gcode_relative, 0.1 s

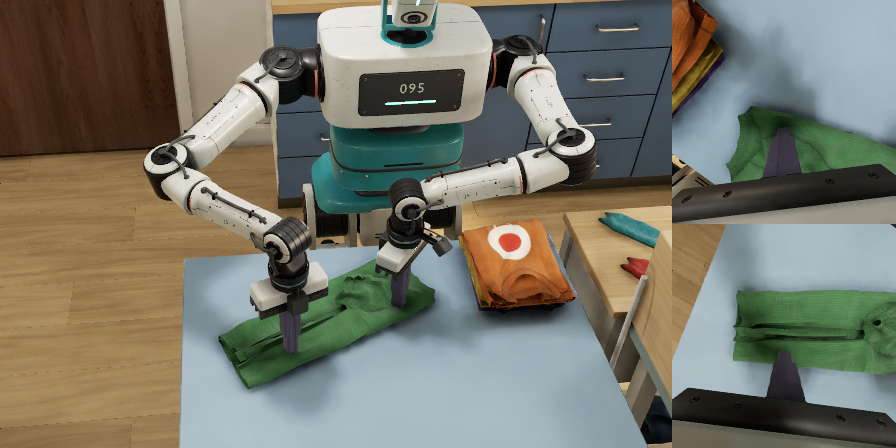R 487 -269 867, -1 0 -100, -35 94 0, 0. L 375 -45 839, 0 0 -100, 77 -64 0, 0. Base. Camera 1487 -335 2037, -74 11 -66, 13 99 2

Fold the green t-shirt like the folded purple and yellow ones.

T1 G91 G1 X0.6 Y0.8 Z-5.4
